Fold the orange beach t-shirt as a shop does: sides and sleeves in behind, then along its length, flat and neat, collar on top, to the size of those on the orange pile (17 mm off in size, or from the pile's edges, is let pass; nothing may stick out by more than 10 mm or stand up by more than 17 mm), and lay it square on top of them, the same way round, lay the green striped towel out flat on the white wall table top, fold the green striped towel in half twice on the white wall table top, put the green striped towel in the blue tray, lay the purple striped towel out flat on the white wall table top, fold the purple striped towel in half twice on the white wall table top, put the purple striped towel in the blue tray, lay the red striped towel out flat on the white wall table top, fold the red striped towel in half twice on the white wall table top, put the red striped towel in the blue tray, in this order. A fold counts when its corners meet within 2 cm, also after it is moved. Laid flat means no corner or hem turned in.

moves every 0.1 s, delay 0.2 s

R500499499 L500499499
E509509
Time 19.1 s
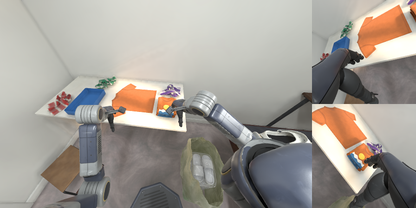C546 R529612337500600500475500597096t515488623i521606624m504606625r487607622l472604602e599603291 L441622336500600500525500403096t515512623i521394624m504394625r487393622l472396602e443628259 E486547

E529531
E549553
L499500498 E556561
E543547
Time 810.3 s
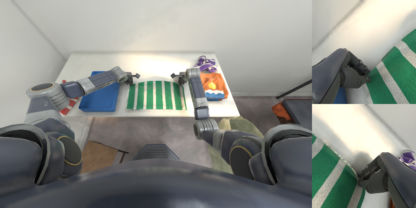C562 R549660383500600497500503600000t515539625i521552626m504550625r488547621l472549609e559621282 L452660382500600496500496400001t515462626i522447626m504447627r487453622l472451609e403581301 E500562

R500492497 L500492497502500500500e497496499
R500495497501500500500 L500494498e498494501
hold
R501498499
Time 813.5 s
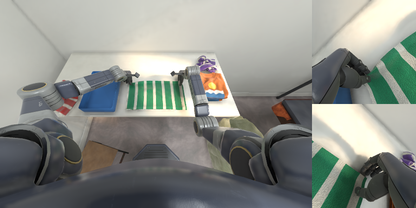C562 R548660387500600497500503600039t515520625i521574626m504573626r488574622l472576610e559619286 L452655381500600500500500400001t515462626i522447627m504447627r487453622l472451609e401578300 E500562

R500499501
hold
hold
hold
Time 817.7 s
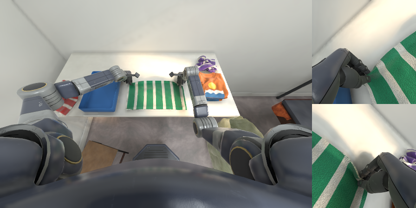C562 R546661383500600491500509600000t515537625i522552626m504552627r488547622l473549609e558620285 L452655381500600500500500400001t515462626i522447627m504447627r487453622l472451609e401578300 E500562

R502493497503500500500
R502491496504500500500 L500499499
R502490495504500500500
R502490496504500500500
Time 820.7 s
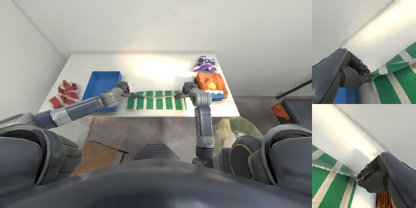C562 R549646350500597523500477597000t515539625i522552626m504551627r488547622l473549609e553629240 L453646351500597523500523403000t515462626i522446627m504447628r487453622l472451609e386588273 E500562

R500511479504500500500 L500511480505500500500e500510478
R501513480504500500500 L501512481504500500500
R501514481504500500500e490490472 L501513481503500500500
R500513482504499500500 L501512483504500500500
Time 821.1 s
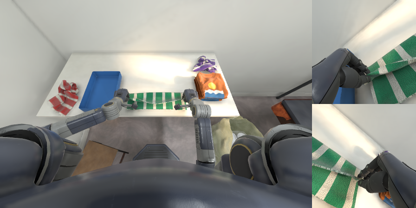C562 R549650341500596529500471596000t515539625i522552626m504551627r488547622l473549609e550626226 L453650343500595530500530405000t515462626i522446627m504447628r487453622l472451609e386594262 E500562

R500512484504500500500 L501511485504500500500
R500510488504500500500 L500509489503500500500
R500507492 L500507492502500500500
R501503496501500500500 L500504495
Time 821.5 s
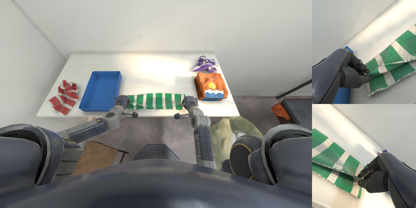C562 R549656334500594535500465594000t515539625i522552626m504551627r488547622l473549609e547621215 L453656336500593535500535407000t515462626i522446627m504447628r487453622l472451609e388597254 E500562

hold
hold
hold
hold
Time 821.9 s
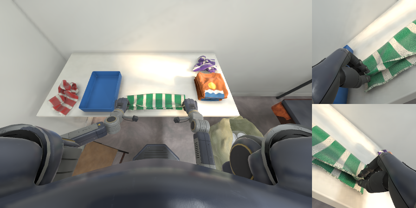C562 R549658332500593537500463593000t515539625i522552626m504551627r488547622l473549609e547620212 L453658334500593537500537407000t515462626i522446627m504447628r487453622l472451609e388598251 E500562

R501499498t502516494i498491497m500496497r499503500l499502501 L501499498t501482493i499510496m500506496r500497500l499498501
R501499497t501501498i499507501m499508499r499511501l497512502 L501498497t500497497i499495500m500494498r499489501l498489502
R500498496t500484499i499518500m500520499r499521501l498524501 L500498496501500500500t500515499i499484500m500486499r499478502l499478501
R500497495t501478500i499522500m500523500r500522500l501524499 L500498495t500522499i499479500m500483499r500479500l501477500
R500497494t500480500i500518498r501514499l502516499 L500497495t500521500i500483499m500487499r501486499l502486499
R500498494t500490500m500507499r501510499l502508499 L501497494t500510500i500492499m500490499r501491499l502492499
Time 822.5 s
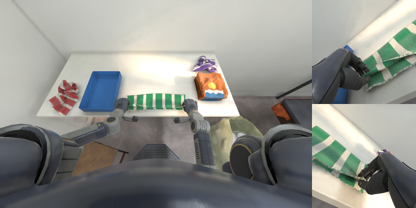C562 R549657332500593537500463593008t515536624i521558628m504560626r487558623l470562611e547619211 L453657333500593537500537407008t515463624i521440627m504440626r487441623l470439611e388598251 E500562

R501498495t500497500 L501497494i500498499r500494499l501495499
R501497495m500501500r500504500 L501497495
R500497495 L500497495r500498500
R500498494 L500498495
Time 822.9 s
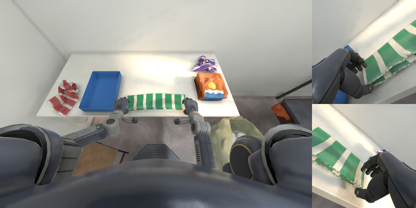C562 R549656330500593537500463593044t515517624i521576626m504576625r488575622l473579609e547618209 L453656331500593538500538407044t515483625i521424626m504424625r487425622l473423610e387597250 E500562

R501498495 L501498495
R501498496 L501497495
R501498496
L500499497
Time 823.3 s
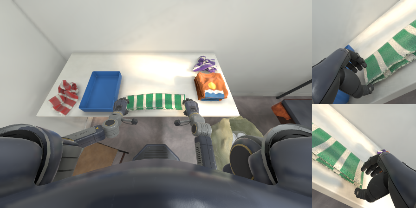C562 R549655328500593537500463593045t515517624i521576626m504577626r487577622l473579609e547617207 L453655329500593538500538407044t515483625i521424625m504423625r487423622l473421609e387597248 E500562

R500499498
hold
hold
hold
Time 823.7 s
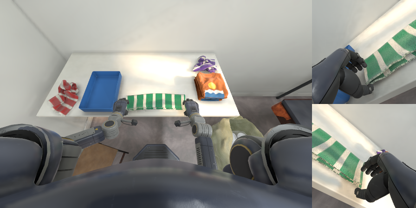C562 R549655327500593537500463593045t515517624i521576626m504577626r487577622l473579609e547616206 L453655328500593538500538407044t515483625i521424625m504423625r487423622l473421609e386596248 E500562

hold
R502493498500499500500 L502492500499502500500t500501500i500499500m500499500r500499500l500499500
R503485497500498500500 L503485502499504500500
R505478496500497500500 L505480504498506500500
R508475495500496501500 L507478505497509500500
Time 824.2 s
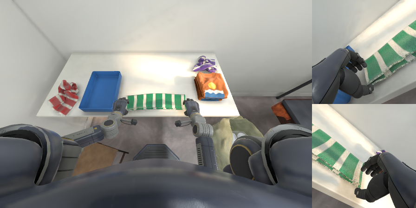C562 R550653326500593537499463593045t515517624i521576626m504577626r487577622l473579609e547616206 L453653329501593537499537407045t515484625i521423625m504423625r487423622l473421609e386595248 E500562

R512475495500495501500 L511480506496511501500
R515477495500495500500 L515484508496513501500
R518479495500495500500 L519487510496515501500
R520481495500495500500 L521488511495516501500
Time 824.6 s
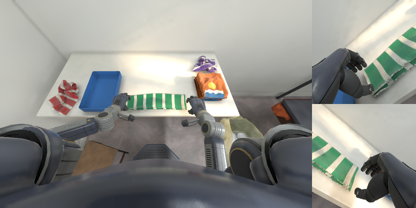C562 R554642325497593537493463593045t515517624i521576626m504577626r487577622l473579609e552616205 L457645331505595532485532406046t515484625i521423625m504423625r487422622l473420609e382587256 E500562

R521483495500495500500 L524489512495517501500e503463547
R522484496500496500500 L526491511496517502500e508462548
R523486496500496500500 L527494510496517502500e513466544
R522488495500495500500 L529496508496516502500e519468543
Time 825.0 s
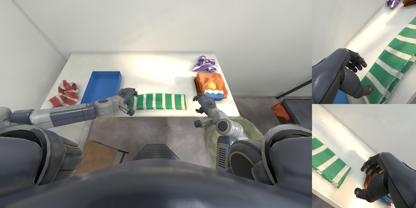C562 R562634323494593537486463592045t515517624i521576626m504577626r487577622l473579609e555618207 L467640336510597523461525411046t515484625i521423625m504423625r487422622l473420609e381573274 E500562

R521489495500494500500 L530497506496516503500e524469542
R521490496500494500500 L531499505496517503500e528469540
R521491497500495500500e494514532 L533500505496517503500e534469538
R521491497500495500500 L535501504497516503500e540469537
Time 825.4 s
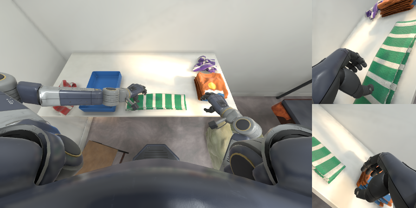C562 R571629321491593536478463590045t515517624i521576626m504577626r487577622l473579609e555621214 L480639339510599514439517422046t515484625i521423625m504423625r487422622l473420609e389558293 E500562

R520492496500494500500 L537501503497516503500
R520492496500494500500 L538501503497517503500
R520493496499494500500 L539502502498517504500
R517494497499494500500 L538502502498515504500
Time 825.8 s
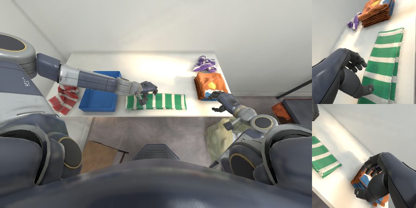C562 R580625320488593536471462588044t515517624i521576626m504577626r487577622l473579609e552628230 L495639341508599506421510440046t515484625i521423625m504423625r487422622l473420609e407544309 E500562

R513496498500496500500 L533501501498513503500
R511497498499497500500 L528501500499511502500
R510497497499497500500 L525501499500509502500e541492503
R508496499500497500500e509496519 L522501499500508502500e530499502
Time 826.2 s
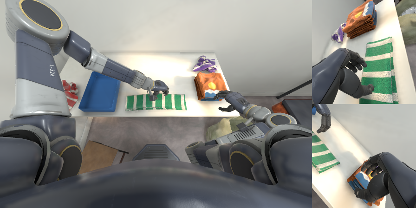C562 R586623319486592535465462586044t515517624i521576626m504577626r487577622l473579609e548629257 L510640342504600501409504458046t515484625i521423625m504422625r487422622l473420609e434531317 E500562

R506497500500497500500e511499507 L518503499499507502500e521504502
R506498499500498499500e511500501 L517504499499506502500e517507502
R506499499500498499500e511500500 L519503499499507502500e517508502
R508498499500497500500e514500498 L525505499499509502500e523511502
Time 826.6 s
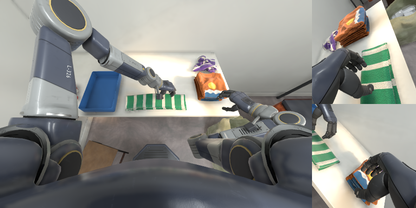C562 R590622319484593534461462584044t515517624i521576626m504577626r487577622l473579609e552627266 L520642342500600500405500470046t515484625i521423625m504422625r487422622l473420609e448530319 E500562

R511498499500497500500e519500496 L532509500500511503500e529517502
R512498499500497500500e519500495 L536512499500512503500e532522501
R511498499500497500500e518500495 L536513499500512503500e531526500
R508498499500497500500e515499495 L533513499500510503500e526528499
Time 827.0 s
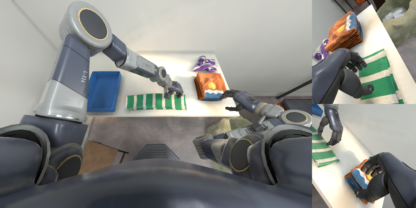C562 R595622319483593533457463582044t515517624i521576626m504577626r487577622l473579609e558627265 L532645342496600500401496484046t515484625i521423625m504422625r487422622l473420609e458535319 E500562

R506499499500498500500e512499496 L528512499500509502500e520530499
R504499499e508499498 L521510499500507502500e514527499
R503499499500499500500e506499499 L515507499500505501500e510522498
L508504499e505513499
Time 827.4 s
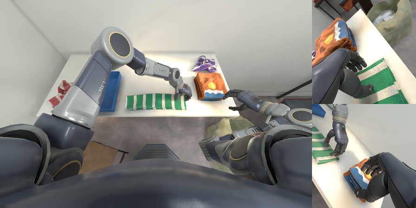C562 R598621319481593532454463581044t515517624i521576626m504577626r487577622l473579609e564627263 L545651342491600500400491500046t515484625i521423625m504422625r487422622l473420609e470546319 E500562

L502501499e502506500
Le500502500
Re501501501 L499499499501500500500
hold
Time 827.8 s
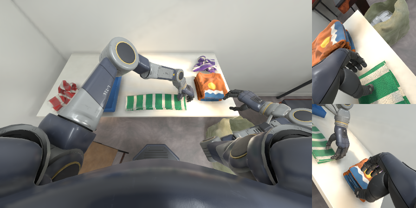C562 R599621319481593532454463580044t515517624i521576626m504577626r487577622l473579609e566627262 L549653342490600500400490503046t515484625i521423625m504422625r487422622l473420609e473552319 E500562

hold
R499500498
hold
L498498499
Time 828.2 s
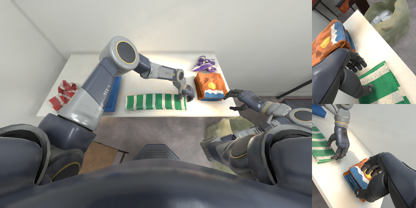C562 R599621319481593532454463580044t515517624i521576626m504577626r487577622l473579609e566627263 L549653342490600501401490503046t515484625i521423625m504422625r487422622l473420609e473552319 E500562

R498499499
hold
hold
hold
L499501499
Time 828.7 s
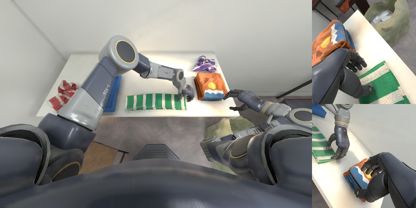C562 R599621319481593532454463580044t515517624i521576626m504577626r487577622l473579609e566627262 L549653342490600501401490503046t515484625i521423625m504422625r487422622l473420609e473551319 E500562

L500504499e497509501
L500506498e497512502
L500508499e499512500
L501509499e500512499
R499498499 L500510498e501514500
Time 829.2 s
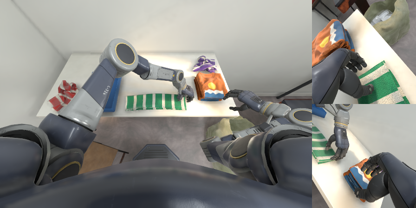C562 R599621319481593532454463580044t515517624i521576626m504577626r487577622l473579609e566627262 L549654342490600500401490503046t515484625i521423625m504422625r487422622l473420609e472554319 E500562

L499510498e500514500
L499509499500499500500e498512499
L499506500e499512500
L499505499
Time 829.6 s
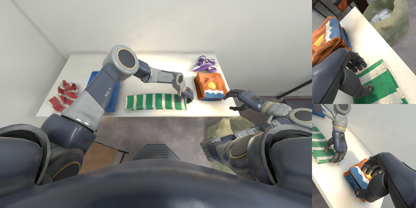C562 R599621319481593532454463580044t515517624i521576626m504577626r487577622l473579609e566627263 L549659342490600500401490503046t515484625i521423625m504422625r487422622l473420609e472559319 E500562

hold
hold
hold
L498500499t500494500i500505500m500505500r500505500l500504500
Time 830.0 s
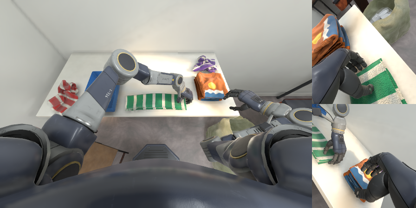C562 R599621319481593532454463580044t515517624i521576626m504577626r487577622l473579609e566627263 L549661342490600500401490502046t515484625i521423625m504422625r487422622l473420609e471562319 E500562

L497500499
L496500499i500505500m500505500r500505500l500504500e494505501
L496500499t500495500i500505500m500505500r500505500l500504500
L496500499t500495500i500505500m500505500r500505500l500504500
L496500499t500495500i500505500m500505500r500505500l500504500
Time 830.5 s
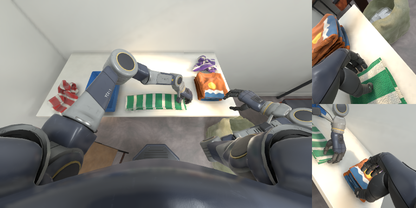C562 R599621319481593532454463580044t515517624i521576626m504577626r487577622l473579609e566627263 L548661342490600500401490502037t515480625i521428625m504427625r487427622l472424609e470563319 E500562

L496500499t500495500i500506500m500505500r500505500l500505500
L496500499t500494500i500506500m500505500r500505500l500505500
L496500499t500494500i500506500m500505500r500506500l500505500
L496501499t500494500i500506500m500505500r500506500l500506500
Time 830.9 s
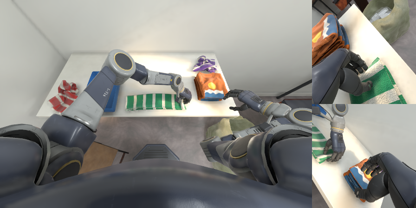C562 R599621319481593532454463580044t515517624i521576626m504577626r487577622l473579609e566627263 L547661342490599500401490502026t515475625i521434626m504433625r487433622l472430609e469563320 E500562

L496501499t500494500i500506500m500505500r500506500l500506500
L496500499t500493500i500507500m500506500r500506500l500506500
L496501499t500493499i500508499m500506499r500506500l500506500
L495501499t500492499i500509499m500507499r500506500l500506500
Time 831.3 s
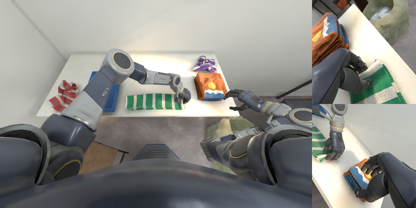C562 R599621319481593532454463580044t515517624i521576626m504577626r487577622l473579609e566627263 L546661342490599500401490502015t515470625i521440626m504439626r487441622l472437610e468562320 E500562

L495501499t500496499i500509498m500507499r500506499l501506500
L495501500i500503499r500507499l501506500
Lm501507499l500506500
Li499502499m501507499
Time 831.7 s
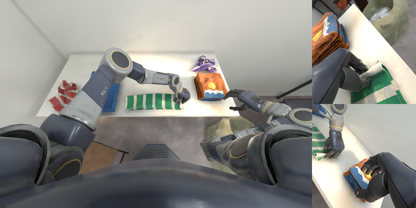C562 R599621319481593532454463580044t515517624i521576626m504577626r487577622l473579609e566627263 L545661342490600500400490502008t515468626i522446627m503445626r487448622l472445610e466562320 E500562

Lt500494499i499504499m500505499
Lt501488497i499508498m500503498
Lt501481495i499511497m500504497
Lt502477492i499513495m501506496
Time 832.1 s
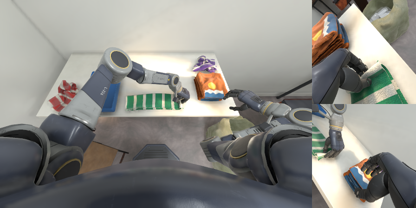C562 R599621319481593532454463580044t515517624i521576626m504577626r487577622l473579609e566627263 L544661342490600500400490502007t515469626i521445627m504448627r487452622l472451610e466562320 E500562

Lt502477493
hold
Lm500507497
L498499499
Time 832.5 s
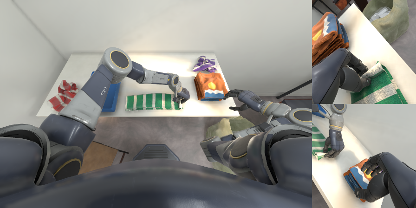C562 R599621319481593532454463580044t515517624i521576626m504577626r487577622l473579609e566627263 L544661342490600500401490502005t515468625i521447626m504448626r487452622l472451610e466562320 E500562

L497497499500500499500
L496495499
L495492499500500499500
L495489499500500499500
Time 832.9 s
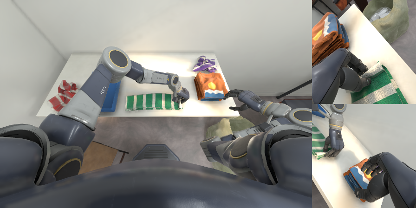C562 R599621319481593532454463580044t515517624i521576626m504577626r487577622l473579609e566627263 L543660342491600500400491502005t515467626i521446626m503447626r487452622l472451610e465561321 E500562

L495488498500500499500
L495489499
L495491499500500499500
L496492499
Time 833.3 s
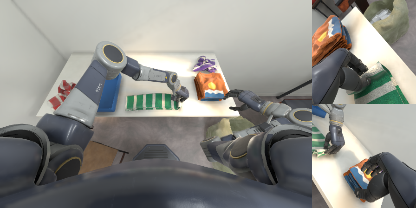C562 R599621319481593532454463580044t515517624i521576626m504577626r487577622l473579609e566627262 L542656342492600500400492502005t515467626i521446626m503447626r487452622l472451610e462558321 E500562

L497494499
hold
hold
hold
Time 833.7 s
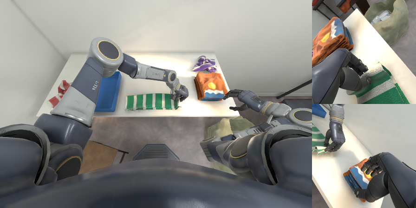C562 R599621319481593532454463580044t515517624i521576626m504577626r487577622l473579609e566627262 L541653342493600500400493502005t515467626i521446626m503447626r487452622l472451610e460555322 E500562

L497495499500500499500
L494491499
L491487500500499498500
L488485499500499497500
L485482498500500497500
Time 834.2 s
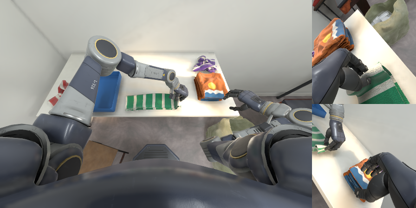C562 R599621319481593532454463580044t515517624i521576626m504577626r487577622l473579609e566627262 L540652342493600500400493502005t515467626i521446626m503447626r487452622l472451610e458553322 E500562

L484481499500500497500
L483482499500500497500
L482484498500500497500
L480484499500500497500
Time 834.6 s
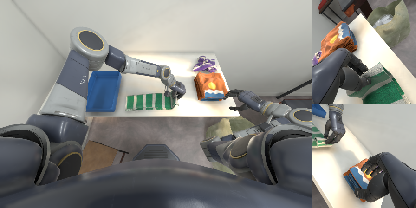C562 R599621319481593532454463580044t515517624i521576626m504577626r487577622l473579609e566627262 L534644342498600500400498501005t515467625i521446627m503447626r487452622l472451610e450548322 E500562

L479485499500500497500
L478486499500499497500
L478487498499499497500
L477488498499500497500
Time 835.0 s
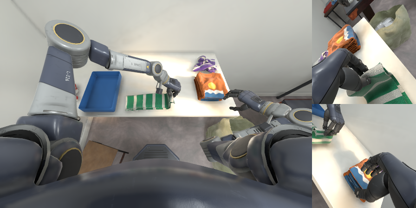C562 R599621319481593532454463580044t515517624i521576626m504577626r487577622l473579609e566627262 L526638342502600501400502501005t515466625i521446627m503447627r487452622l472451610e439544321 E500562

L476489499500500497500
L476493499500500497500
L477496499500500497500
L476498498500499497500
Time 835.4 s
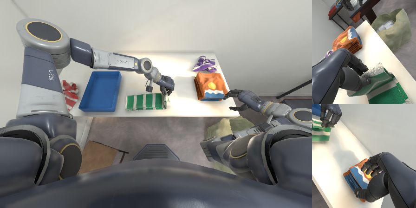C562 R599621319481593532454463580044t515517624i521576626m504577626r487577622l473579609e566627262 L516632342507600500400507500005t515466625i521446627m503447627r487452622l472451610e426542318 E500562

L475498498500499497500
L475499499500500497500t502479493
L475500498500500497500
L474500499500499497500e474512485
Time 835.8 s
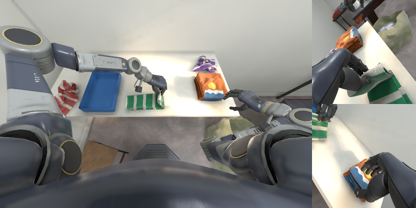C562 R599621319481593532454463580044t515517624i521576626m504577626r487577622l473579609e566627262 L506631341511599501401511499005t515466625i521446627m503447627r487452622l472451610e415545314 E500562

L475499499500499497500e475512484
L475500498500500497500
L476501498500500497500
L476503498499500497500
